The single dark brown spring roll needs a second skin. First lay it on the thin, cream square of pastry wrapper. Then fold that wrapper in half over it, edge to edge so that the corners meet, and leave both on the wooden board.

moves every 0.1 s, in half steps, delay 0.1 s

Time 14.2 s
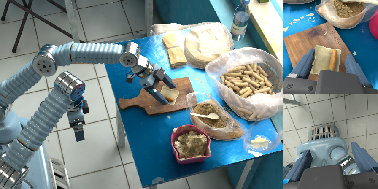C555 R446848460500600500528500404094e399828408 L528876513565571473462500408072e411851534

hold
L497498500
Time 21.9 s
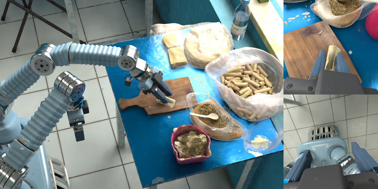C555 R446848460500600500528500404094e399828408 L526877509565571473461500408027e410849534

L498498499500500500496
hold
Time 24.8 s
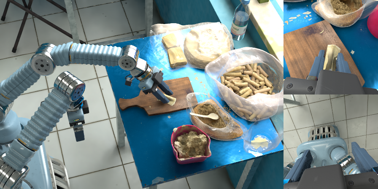C555 R446848460500600500528500404094e399828408 L527877510565571473461500408030e410849534

hold
hold
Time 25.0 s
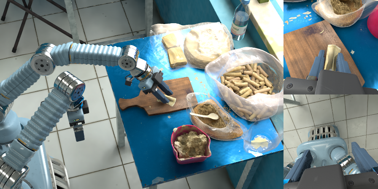C555 R446848460500600500528500404094e399828408 L527877510565571473461500408030e410849534

L498488496512500494500
L498480493523500490504
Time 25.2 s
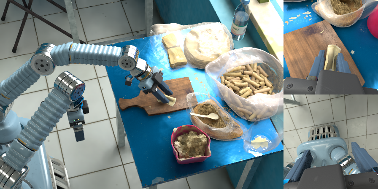C555 R446848460500600500528500404094e399828408 L527877510565571473461501408030e409848534

L496474492531500486500
L495478494532498487497
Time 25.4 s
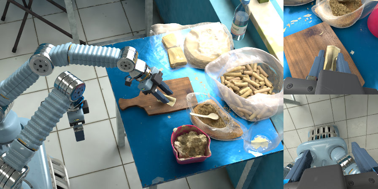C555 R446848460499600500528500404094e399828408 L527876510568570478461509408034e408847532

L493484490532498487500
L492494487532500487489
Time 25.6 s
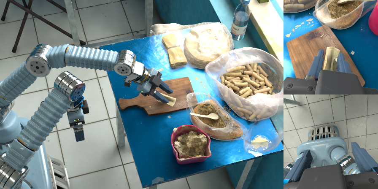C555 R446848460499600500528500404094e399828408 L526874509571569486462521410031e406845529

L494504488532500487500
L496508495530500487495
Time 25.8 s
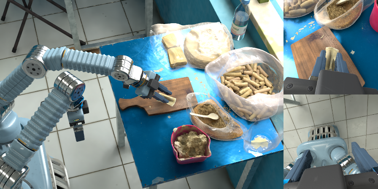C555 R446848460499600500528500404094e399828408 L526873508574567494464533413020e404843526

L497508498519500492500
L497506500
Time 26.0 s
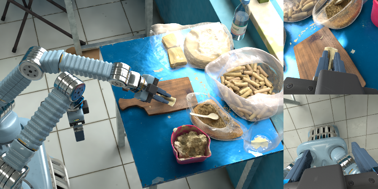C555 R446848460499600500528500404094e399829408 L526875507578563502466546418015e401841522

hold
hold
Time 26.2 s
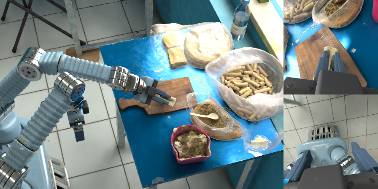C555 R446848460499600500528500404094e399828408 L526876507578562503466547418015e401841522

hold
L499496502499500502500
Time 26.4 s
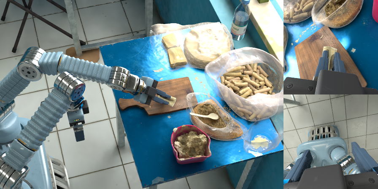C555 R446848460500600500528500404094e399828408 L526876507578562503466547418015e401841522

L499492502488500506500
L499488502473500512500
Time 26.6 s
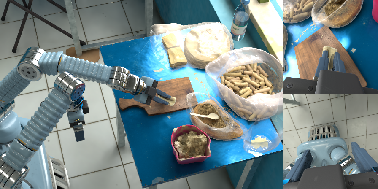C555 R446848460500600500528500404094e399828408 L526876507578563503466546418015e401841522

L498488503464500515500
L499490504462500514500
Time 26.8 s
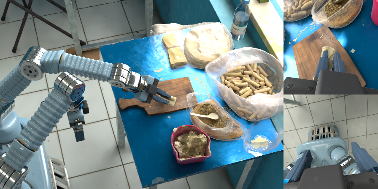C555 R446848460500600500528500404094e399828408 L526875507575566498464538415015e403842524

L500492503462500514500
L500494503465500514500
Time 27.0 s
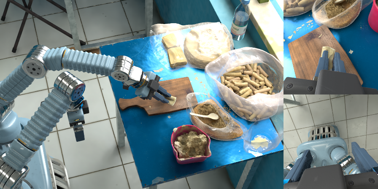C555 R446848460500600500528500404094e399828408 L526874507571569487463521410015e406845529

L499496502478500509500
hold
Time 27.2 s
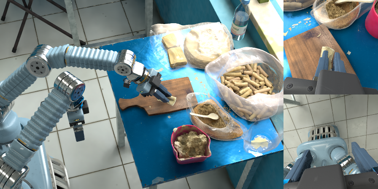C555 R446848460500600500528500404094e399828408 L526874507568570480462511408015e408846530

hold
hold
